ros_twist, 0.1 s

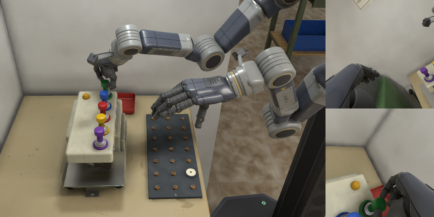R 633 -168 989, 0 -1 -100, 52 -85 1, 12, tips 17 27 106, 18 64 107, 7 44 70, -10 40 63, -21 39 56. L 467 192 1138, 47 0 -88, -88 -1 -47, 96, tips 15 12 123, 21 -106 124, 4 -106 125, -13 -107 122, -28 -104 102. Base. Camera 610 818 1661, -13 -78 -62, -99 14 4

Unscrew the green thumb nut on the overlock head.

right_twist: {linear: {x: 0.000, y: 0.000, z: 0.000}, angular: {x: 0.00, y: 0.00, z: 0.00}}
right_gripper: {position: 0.000}
right_thumb: {thumb_x: 0.000, thumb_y: 0.000, thumb_z: 0.000}
right_index: {index_x: 0.000, index_y: 0.000, index_z: 0.000}
right_middle: {middle_x: 0.000, middle_y: 0.000, middle_z: 0.000}
right_ring: {ring_x: 0.001, ring_y: -0.001, ring_z: -0.013}
right_little: {little_x: 0.000, little_y: 0.000, little_z: 0.000}
left_twist: {linear: {x: 0.000, y: 0.000, z: 0.000}, angular: {x: 0.00, y: 0.00, z: 0.00}}
left_gripper: {position: 0.096}
left_thumb: {thumb_x: 0.000, thumb_y: 0.000, thumb_z: 0.000}
left_index: {index_x: 0.000, index_y: 0.000, index_z: 0.000}
left_middle: {middle_x: 0.000, middle_y: 0.000, middle_z: 0.000}
left_ring: {ring_x: 0.000, ring_y: 0.000, ring_z: 0.000}
left_little: {little_x: 0.000, little_y: 0.000, little_z: 0.000}
cmd_vel: {linear: {x: 0.000, y: 0.000}, angular: {z: 0.00}}
